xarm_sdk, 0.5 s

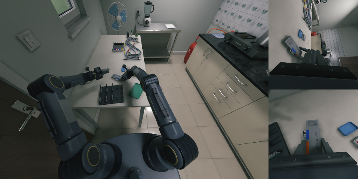R 746 54 23, 36 63 -69, 86 -50 -1, 55. L 714 163 158, 60 -76 -23, -10 -36 93, 20. Camera 49 -7 702, 61 -7 -79, -11 -99 0
right.set_servo_cartesian([746.0, 53.7, 23.5, -179.6, -46.7, 59.4])
right.set_gripper_position(427)
left.set_servo_cartesian([713.7, 162.6, 158.0, 104.1, -17.0, 34.2])
left.set_gripper_position(157)

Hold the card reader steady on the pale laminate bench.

right.set_servo_cartesian([755.6, 66.0, 102.9, -172.7, -58.5, 53.3])
right.set_gripper_position(351)
left.set_servo_cartesian([726.3, 145.7, 153.2, 104.1, -17.0, 34.2])
